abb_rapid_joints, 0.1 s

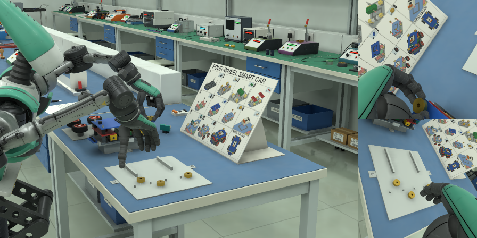R joints 99 98 -60 110 125 -82 -43, 431 -367 138, 0 0 -100, 50 87 0, 96, tips 15 -21 118, 21 114 119, 4 115 121, -12 116 117, -27 111 98. L joints 130 52 -95 121 76 -76 62, 531 111 112, -2 1 -100, -99 16 2, 16, tips 16 -32 124, 23 -63 125, 6 -63 124, -10 -40 62, -21 -39 56. Torso joints 111. Base. Camera 335 -1601 583, 17 95 -27, 98 -18 -1
T_ROB_R: MoveAbsJ [98.8,98.0,-59.7,110.5,124.7,-82.3,-43.0], vmax, fine, tool0;
T_ROB_R: g_MoveTo 96.0;
T_ROB_R: Set_thumb [15.0,-20.8,118.2];
T_ROB_R: Set_index [21.4,114.1,118.9];
T_ROB_R: Set_middle [4.4,114.8,120.9];
T_ROB_R: Set_ring [-12.4,115.5,116.6];
T_ROB_R: Set_little [-27.4,110.7,97.8];
T_ROB_L: MoveAbsJ [129.9,52.4,-94.7,120.7,76.3,-76.1,61.8], vmax, fine, tool0;
T_ROB_L: g_MoveTo 16.5;
T_ROB_L: Set_thumb [16.3,-31.5,123.9];
T_ROB_L: Set_index [23.4,-62.6,125.0];
T_ROB_L: Set_middle [5.8,-63.4,124.3];
T_ROB_L: Set_ring [-10.0,-40.2,61.7];
T_ROB_L: Set_little [-20.8,-39.4,56.1];
Set_torso [111.3];
Set_base [0.0,0.0,0.0];

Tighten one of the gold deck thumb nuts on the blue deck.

T_ROB_R: MoveAbsJ [98.5,97.8,-60.0,110.4,124.5,-82.1,-43.2], vmax, fine, tool0;
T_ROB_R: Set_thumb [15.5,-20.2,118.0];
T_ROB_R: Set_index [20.7,114.3,119.3];
T_ROB_R: Set_middle [4.5,115.0,120.9];
T_ROB_R: Set_ring [-12.3,115.5,117.1];
T_ROB_R: Set_little [-27.8,112.8,96.0];
T_ROB_L: MoveAbsJ [124.7,57.7,-91.1,116.2,90.0,-63.6,23.4], vmax, fine, tool0;
T_ROB_L: g_MoveTo 1.8;
T_ROB_L: Set_thumb [16.1,-47.3,119.1];
T_ROB_L: Set_index [22.4,-54.5,123.0];
T_ROB_L: Set_middle [5.8,-56.5,122.3];
T_ROB_L: Set_ring [-10.0,-40.2,59.6];
T_ROB_L: Set_little [-20.9,-39.4,54.7];
Set_torso [112.9];
